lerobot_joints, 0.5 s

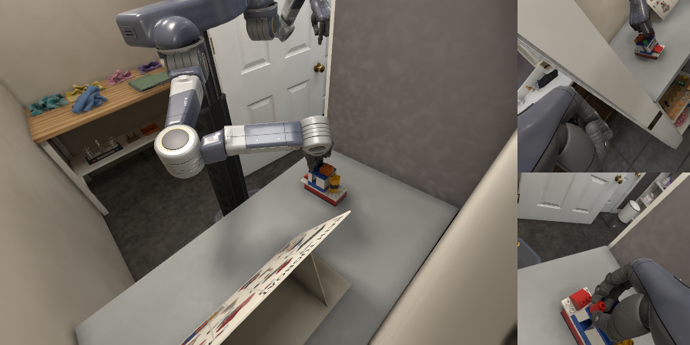R joints 50 74 -93 85 112 -74 -76, 436 -144 120, -2 3 -100, -25 97 3, 5, tips 15 36 124, 26 56 125, 6 55 124, -10 43 56, -22 42 51. L joints 100 77 -43 123 116 -100 -10, 282 301 349, 1 0 -100, -77 64 0, 0, tips 21 -44 80, 17 -48 125, 6 -43 75, -10 -41 66, -23 -38 59. Torso joints 656. Base. Camera 649 -700 651, -45 58 -67, 85 51 -13
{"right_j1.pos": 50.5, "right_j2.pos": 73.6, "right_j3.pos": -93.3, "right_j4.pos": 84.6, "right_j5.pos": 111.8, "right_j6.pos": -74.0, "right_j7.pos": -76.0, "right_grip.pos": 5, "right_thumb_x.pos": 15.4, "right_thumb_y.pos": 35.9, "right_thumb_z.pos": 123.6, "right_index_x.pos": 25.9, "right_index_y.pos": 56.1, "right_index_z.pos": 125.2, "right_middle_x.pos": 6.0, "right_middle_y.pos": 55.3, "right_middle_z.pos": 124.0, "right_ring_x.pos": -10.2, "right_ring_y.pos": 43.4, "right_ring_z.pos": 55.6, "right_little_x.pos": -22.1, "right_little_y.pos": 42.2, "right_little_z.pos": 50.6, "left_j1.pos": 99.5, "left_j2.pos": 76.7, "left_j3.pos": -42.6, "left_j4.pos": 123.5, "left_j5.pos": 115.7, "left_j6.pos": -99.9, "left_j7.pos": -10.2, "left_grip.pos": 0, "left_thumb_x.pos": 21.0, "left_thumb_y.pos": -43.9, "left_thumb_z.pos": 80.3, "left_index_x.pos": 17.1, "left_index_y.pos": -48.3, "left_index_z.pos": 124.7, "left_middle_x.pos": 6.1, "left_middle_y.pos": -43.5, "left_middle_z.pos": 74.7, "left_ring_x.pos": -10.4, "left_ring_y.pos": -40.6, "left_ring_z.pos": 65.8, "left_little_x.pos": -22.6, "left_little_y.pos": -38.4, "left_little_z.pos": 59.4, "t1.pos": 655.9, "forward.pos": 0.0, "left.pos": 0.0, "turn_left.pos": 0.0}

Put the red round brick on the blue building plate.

{"right_j1.pos": 50.1, "right_j2.pos": 73.4, "right_j3.pos": -94.6, "right_j4.pos": 83.7, "right_j5.pos": 112.1, "right_j6.pos": -73.0, "right_j7.pos": -77.0, "right_grip.pos": 0, "right_thumb_x.pos": 19.0, "right_thumb_y.pos": 58.8, "right_thumb_z.pos": 113.8, "right_index_x.pos": 20.3, "right_index_y.pos": 40.2, "right_index_z.pos": 119.0, "right_middle_x.pos": 5.7, "right_middle_y.pos": 46.8, "right_middle_z.pos": 119.8, "right_ring_x.pos": -10.4, "right_ring_y.pos": 42.8, "right_ring_z.pos": 55.7, "right_little_x.pos": -21.5, "right_little_y.pos": 41.7, "right_little_z.pos": 51.0, "left_j1.pos": 99.1, "left_j2.pos": 77.1, "left_j3.pos": -42.6, "left_j4.pos": 123.1, "left_j5.pos": 115.6, "left_j6.pos": -99.8, "left_j7.pos": -10.0, "left_grip.pos": 0, "left_thumb_x.pos": 21.8, "left_thumb_y.pos": -44.7, "left_thumb_z.pos": 80.7, "left_index_x.pos": 16.9, "left_index_y.pos": -48.3, "left_index_z.pos": 125.0, "left_middle_x.pos": 6.0, "left_middle_y.pos": -43.2, "left_middle_z.pos": 74.8, "left_ring_x.pos": -10.4, "left_ring_y.pos": -40.4, "left_ring_z.pos": 66.1, "left_little_x.pos": -22.5, "left_little_y.pos": -38.4, "left_little_z.pos": 59.3, "t1.pos": 654.1, "forward.pos": 0.1, "left.pos": 0.1, "turn_left.pos": 0.0}
